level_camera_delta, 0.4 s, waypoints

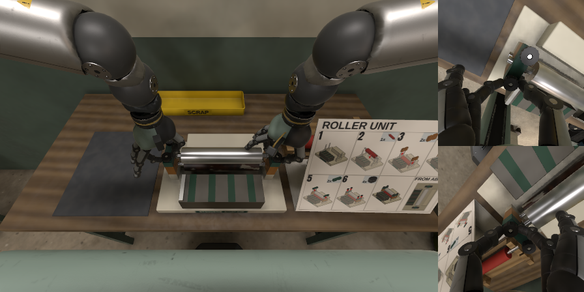R 163 424 263, 0 100 -1, -80 1 60, 22, tips 0 -21 145, 23 82 143, 0 18 146, -23 82 143. L -147 424 262, -1 100 0, 91 1 42, 23, tips 0 21 145, 23 -84 142, 0 -19 147, -23 -84 142. Base. Head 0 55. Camera 558, 0 82 57, 100 0 0

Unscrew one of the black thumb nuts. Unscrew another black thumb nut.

R500500499500405501485t500503499i500504498m500494498r500504498 L500499500501404500486t500497499i500495496m500504499r500495497 B500500500
